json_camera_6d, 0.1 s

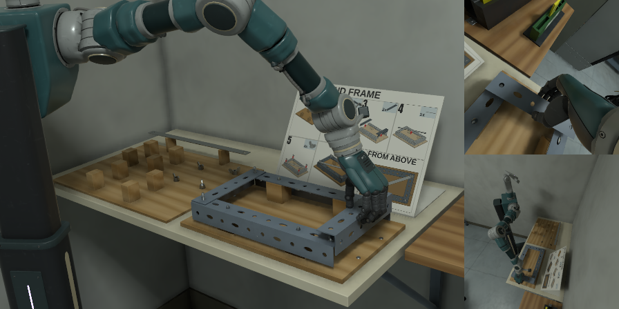R 276 116 1231, -10 83 56, 76 42 -49, 33, tips 15 21 125, 20 68 126, 3 69 126, -11 68 122, -27 63 109. Base. Camera 633, -7 -94 -34
{"arm": {"position": [0.276, 0.116, 1.231], "rotation": [0.640, -0.373, 0.671, 0.761, 0.423, -0.491], "gripper": 0.033, "thumb": [0.015, 0.021, 0.125], "index": [0.020, 0.068, 0.126], "middle": [0.003, 0.069, 0.126], "ring": [-0.011, 0.068, 0.122], "little": [-0.027, 0.063, 0.109]}, "base": [0.000, 0.000, 0.000]}

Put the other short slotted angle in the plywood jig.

{"arm": {"position": [0.276, 0.119, 1.231], "rotation": [0.639, -0.378, 0.670, 0.763, 0.418, -0.492], "gripper": 0.018, "thumb": [0.018, 0.056, 0.112], "index": [0.021, 0.048, 0.120], "middle": [0.004, 0.058, 0.122], "ring": [-0.011, 0.064, 0.121], "little": [-0.027, 0.064, 0.109]}, "base": [0.000, 0.000, 0.000]}
